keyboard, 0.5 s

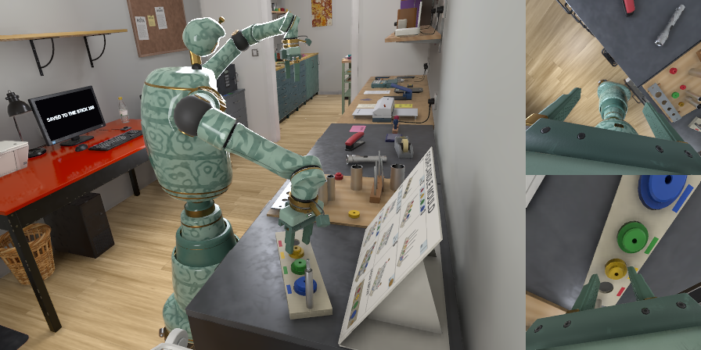R 47 523 776, -13 98 13, -77 -2 -64, 51. L 109 201 1542, 0 100 0, 24 0 -97, 110. Base. Camera 569, -3 38 92, 100 8 0

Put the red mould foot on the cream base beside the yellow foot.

R> d61 r27 w88 e2
